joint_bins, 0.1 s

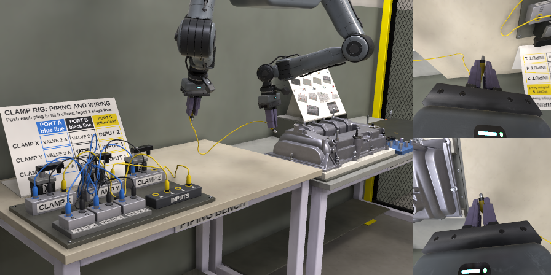R joints -37 11 -13 115 -16 -87 21, 154 -202 155, -16 -6 -99, -20 98 -3, 12. L joints -35 34 -33 131 13 -66 15, 219 164 236, 31 -10 -95, 33 94 1, 12. Torso joints 774. Base. Camera -1104 1268 537, 73 -65 -22, -66 -75 2

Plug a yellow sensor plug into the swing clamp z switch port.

123 138 125 139 133 138 135 1 123 133 127 132 144 131 130 1 128 128 128 128
